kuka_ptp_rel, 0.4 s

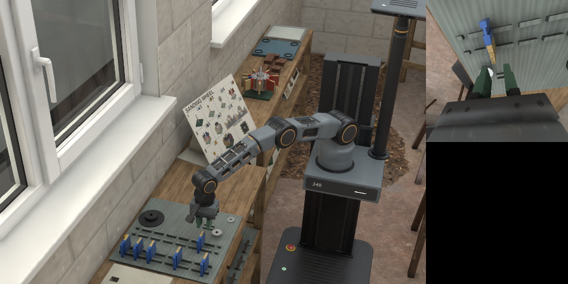R joints 39 69 44 0 67 141, 548 -399 86, 0 -1 -100, 0 -100 1, 26. Torso joints 489. Base. Camera 2063 135 1437, -81 -27 -53, -31 95 0

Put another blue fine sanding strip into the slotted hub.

PTP_REL {A1 0.00, A2 -0.04, A3 0.06, A4 0.00, A5 -0.03, A6 0.00}
SET_base({forward 42.3, left 0.0, turn_left 0.04})
